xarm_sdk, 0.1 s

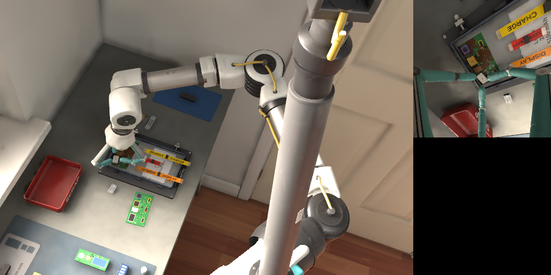R 618 -8 783, 12 8 -99, -90 43 -8, 27, tips 0 -21 169, 16 10 167, -17 10 168. Camera -29 344 2037, 37 -42 -83, -62 -77 11
arm.set_servo_cartesian([618.5, -8.3, 783.5, -175.6, 7.0, -114.9])
arm.set_gripper_position(131)
arm.move_thumb(0.0, -21.0, 168.9)
arm.move_index(16.4, 9.8, 167.1)
arm.move_middle(-16.9, 9.8, 167.7)

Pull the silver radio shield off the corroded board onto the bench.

arm.set_servo_cartesian([618.7, -8.5, 795.3, -175.6, 7.1, -114.9])
arm.set_gripper_position(127)
arm.move_thumb(0.0, -19.8, 167.6)
arm.move_index(16.4, 9.9, 167.1)
arm.move_middle(-17.2, 10.0, 167.9)
